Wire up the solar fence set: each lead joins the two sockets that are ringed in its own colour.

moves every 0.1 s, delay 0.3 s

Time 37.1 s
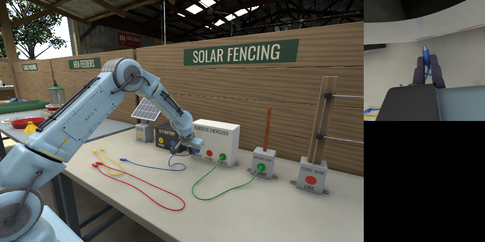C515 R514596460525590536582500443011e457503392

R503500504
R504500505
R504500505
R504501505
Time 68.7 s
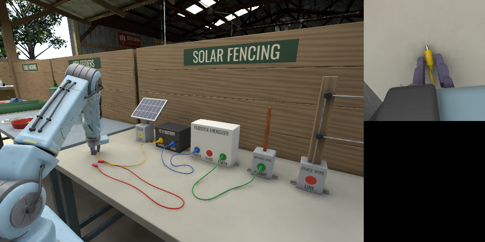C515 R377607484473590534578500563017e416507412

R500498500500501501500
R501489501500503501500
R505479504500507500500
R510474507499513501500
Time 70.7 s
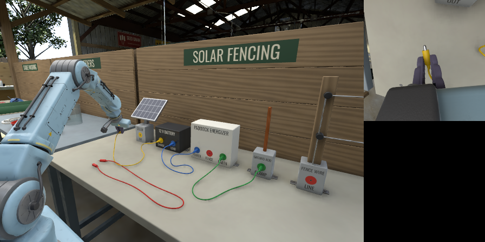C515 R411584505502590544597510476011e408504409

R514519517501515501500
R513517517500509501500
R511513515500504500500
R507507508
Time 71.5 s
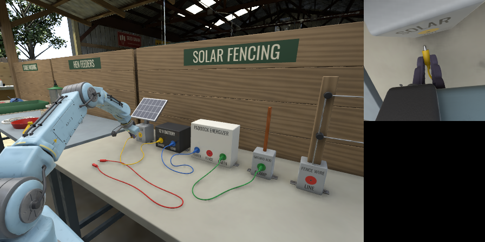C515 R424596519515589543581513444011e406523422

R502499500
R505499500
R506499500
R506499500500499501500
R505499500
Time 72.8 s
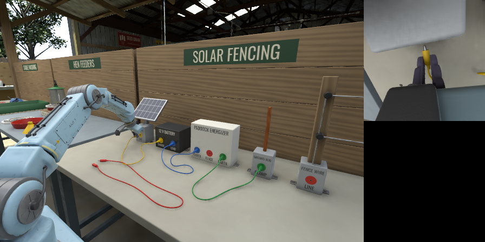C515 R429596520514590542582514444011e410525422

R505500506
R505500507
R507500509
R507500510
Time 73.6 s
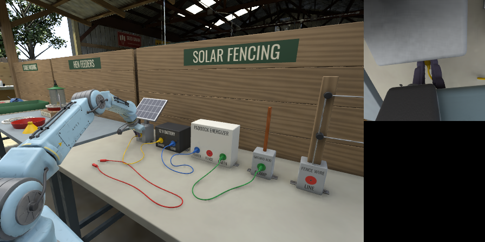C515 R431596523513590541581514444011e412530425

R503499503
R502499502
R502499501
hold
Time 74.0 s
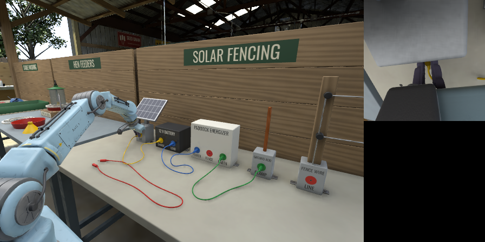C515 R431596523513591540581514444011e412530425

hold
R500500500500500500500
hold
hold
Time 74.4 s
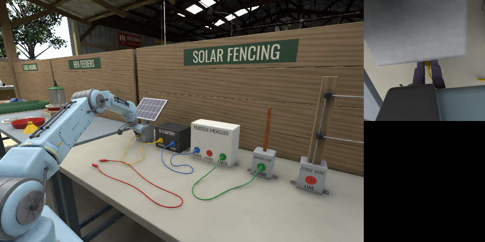C515 R431596523513590542582514444011e412529424

hold
R500500500500500500510
hold
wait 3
R499492499501498499500
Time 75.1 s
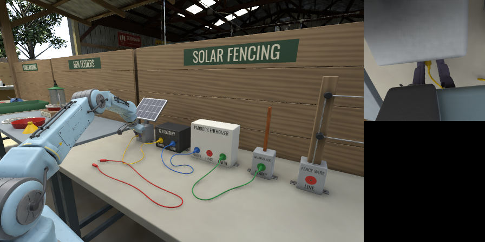C515 R431596523513590542582514444022e412529424

R497483497501494499500
R495478494500488499500
R494480492499484499500
R493480490500482499500
R492481488500481499500
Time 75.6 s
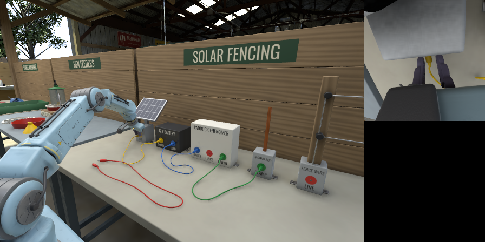C515 R430592523512589543584514448022e412526423

R492484486500481499500
R492487485499482499500
R492489482500482499500
R492493480500481499500
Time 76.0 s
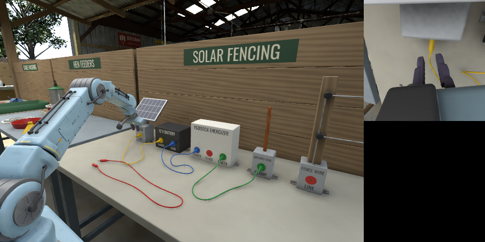C515 R427584518502590545595512471022e416517418

R494498479500481499500
R494502478500481499500
R494503478500481499500
R495502477500481499500
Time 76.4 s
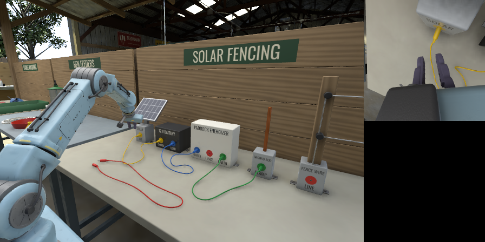C515 R424579511492590544600510499022e422508412

R495503478500482499500
R495503478500482500500
R494503478500481500500
R495504478501481499500
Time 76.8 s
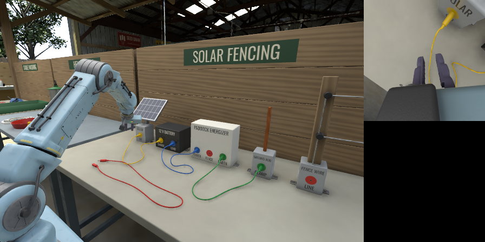C515 R422580501481590540596508527022e430503406

R495503477501481499500
R495503476500481499500
R495503477500482500500
R495503478501482500500
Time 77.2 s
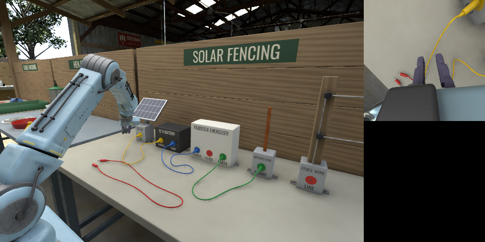C515 R419582491472590534585506553022e437501401

R496503478501482499500
R495503477501482499500
R495503477501481500500
R496503477501481500500
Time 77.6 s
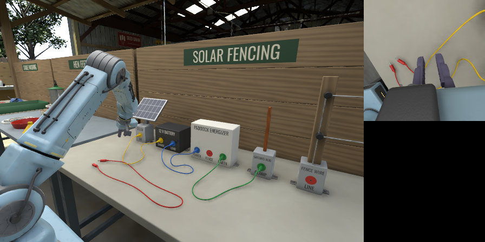C515 R418583481465590526566505575022e443499396

R495504477501481500500
R495504477501481500500
R496505477500482500500
R496506478501482500500
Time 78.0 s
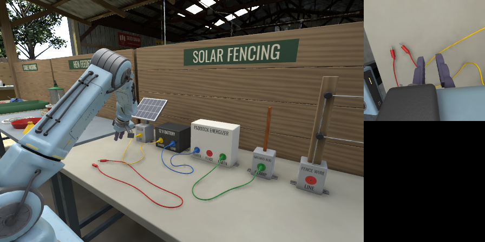C515 R416584471460590517543502590022e449498393

R495509480501481500500
R495514483501482500500
R494518490501487500500
R494522494500494500500
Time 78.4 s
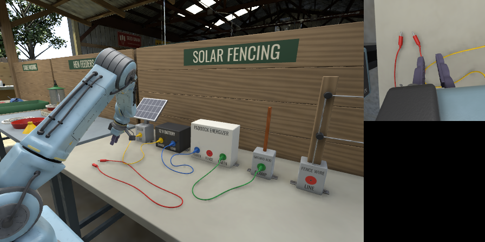C515 R414587461457590506516501599022e453499390

R496516498
R498506499
R499500499500500500500
hold
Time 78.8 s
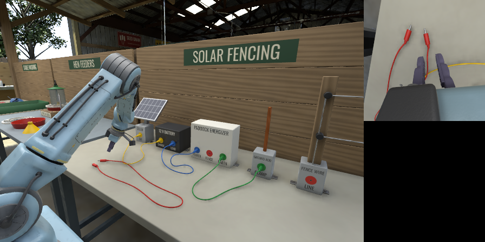C515 R412594456456590499497500600022e455503393

hold
R494505500
R486512500500499500500
R482518500
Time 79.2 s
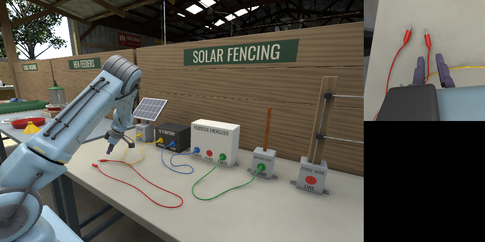C515 R411596456456590498497500600022e456503393

R483521500500499500500
R488521499
R495518500
R500511500
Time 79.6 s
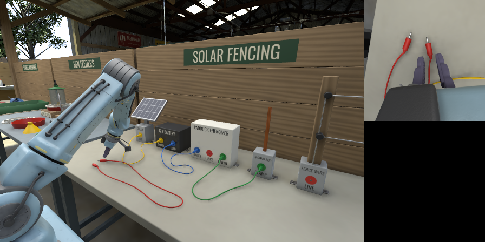C515 R405601455456590498496500600022e454505397

hold
hold
R500501500500500500479
hold
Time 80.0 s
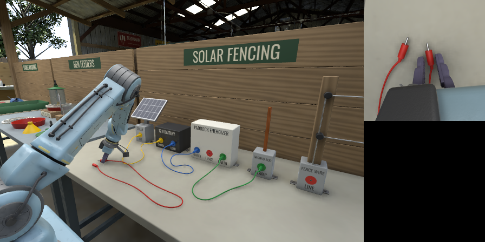C515 R403608455456590498495500600021e453509401

hold
hold
hold
hold
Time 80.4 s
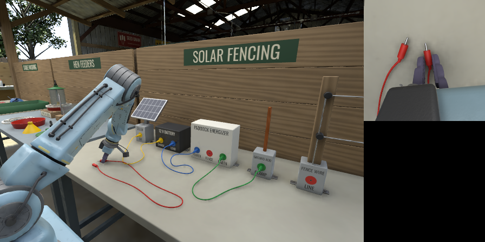C515 R403608455456590498495500600012e453509401

R501497499
R503485499500504500500
R507473500500509500500
R513468498500514500500
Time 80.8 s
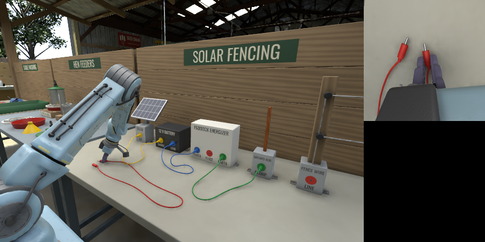C515 R403608455456590498495500600011e453509401

R520469497500517500500
R527472496500519500500
R532478496500519500500
R535486495499518500500
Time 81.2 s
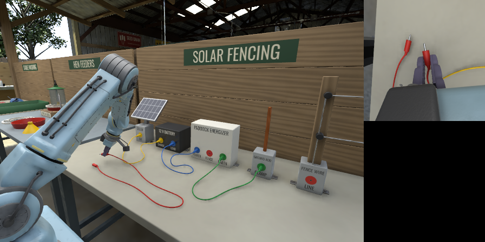C515 R407596455456590505511500599011e453502394

R537490494499518500500
R539493494500519500500
R540495493500519500500
R539497493500519500500
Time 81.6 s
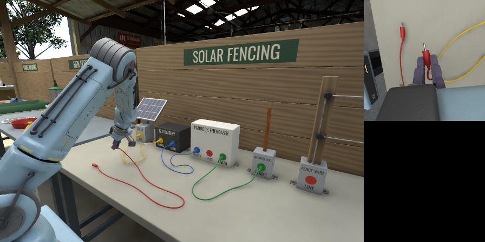C515 R422588453460590517538500592011e455494382

R538498494500519500500
R540498493500519500500
R540499493500519500500
R540499493500518499500
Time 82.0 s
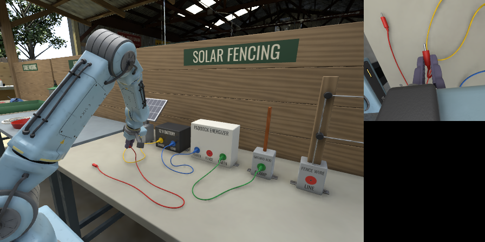C515 R439586451466590528563500577011e457490373

R540499493500519499500
R540500493500519500500
R539501493500518500500
R540500493500519500500
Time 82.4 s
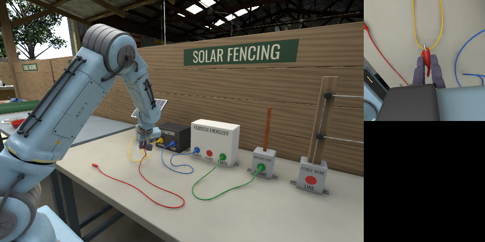C515 R457585448475590536583500556011e459488368

R540499493500519500500
R539500492500519500500
R540500492499519499500
R540499493499518499500
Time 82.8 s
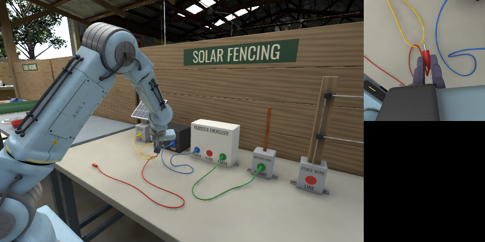C515 R474585445486590542595500530011e460488365

R539500493500518500500
R540500492500519500500
R540499491500519500500
R539498492500519499500
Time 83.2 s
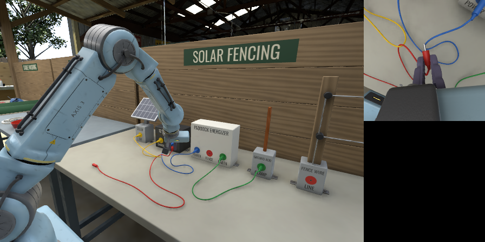C515 R492585442499590544600500503011e461488364

R539501495500519499500
R536509502500519500500
R532517509500519500500
R525523516499519499500
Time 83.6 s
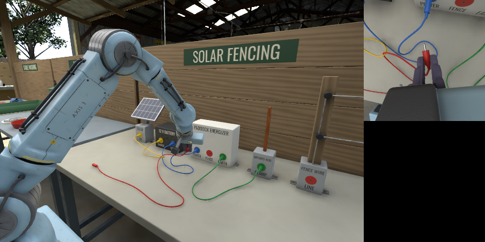C515 R509584439511590543597500474011e462489366

R518523520499515499500
R515521521500509499500
R512515515500504500500
R505507507
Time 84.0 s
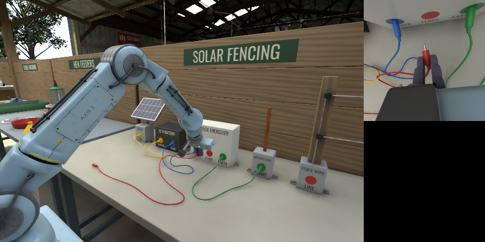C515 R521592444523590537586500448011e464496377

hold
hold
R500499500
R502499501
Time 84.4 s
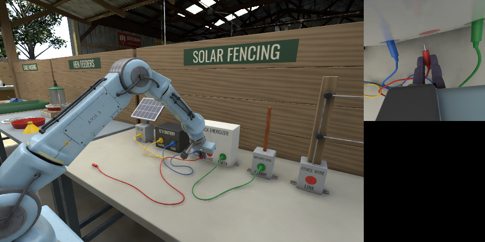C515 R525597450525590536582500443011e465504385

R504499500
R506499500
R506498500
R505498500
R505499500
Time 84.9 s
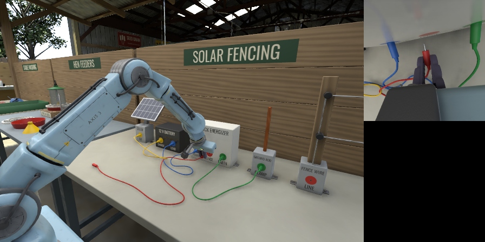C515 R526597450525590536582500443011e465504386

R505499501
R505500503
R504500504
R503500505
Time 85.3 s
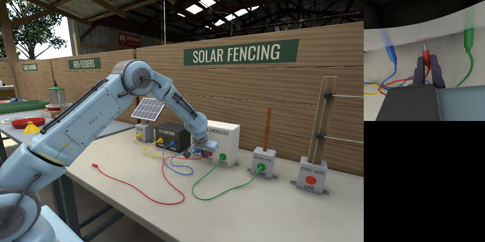C515 R529596450525590536582500443011e467505385

R503500505e498503505
R503500505e499504505
R504500506e500504504
R504500506501500499500
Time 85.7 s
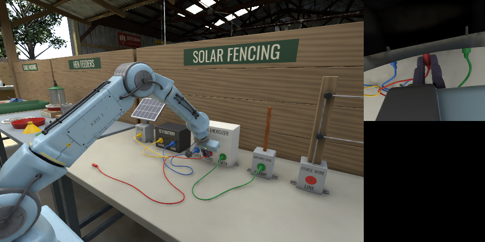C515 R530596451525590536582500443011e467507386

R504500507
R505500507
R505500508
R506500508
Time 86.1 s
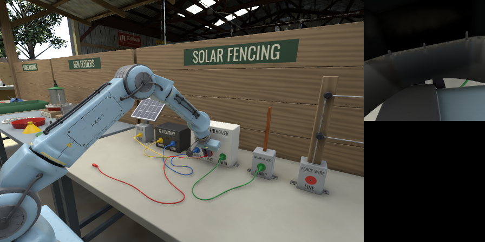C515 R531596453525590536582500443011e467508388

R507500510
R508500511
R506500509
R501501501500500499500
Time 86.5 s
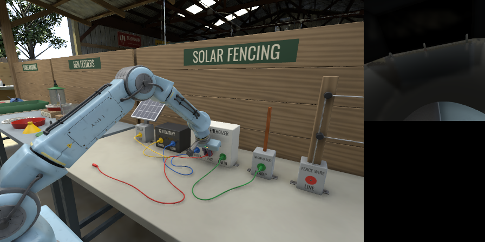C515 R532596454525590535582500443011e467509389

R501500501501500499500
hold
hold
R501500502
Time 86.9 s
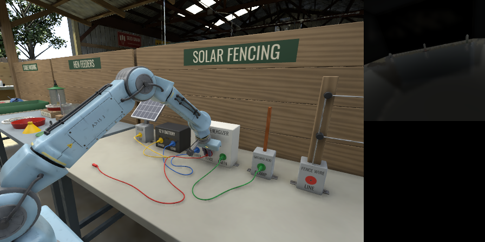C515 R532596454524591534582500443011e467509389

hold
R500500500500500500500
hold
hold
hold
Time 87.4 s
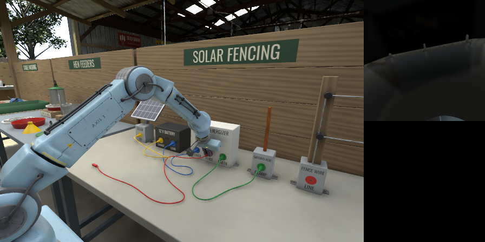C515 R532596454524590535582500443011e467509389

R500500500500500500510
hold
hold
hold
R500499500
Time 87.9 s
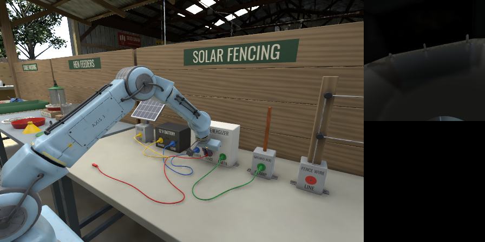C515 R532596454524590535582500443017e467509389

R497487498501497499500
R492473495502493499500
R485464486502489499500
R478464479501485499500
R466474481501482500500
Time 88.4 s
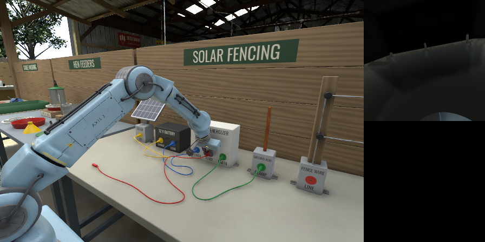C515 R531594454524590536583500444022e467508388

R454487488501482500500
R447498494501482500500
R447502496501482500500
R447503498501482500500
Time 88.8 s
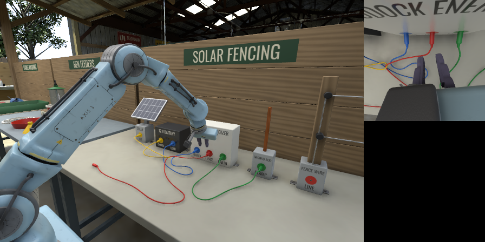C515 R522580446517589542593500463022e464495374

R446503498501482500500
R446503498501482501500
R446503497500483501500
R445503497501482501500
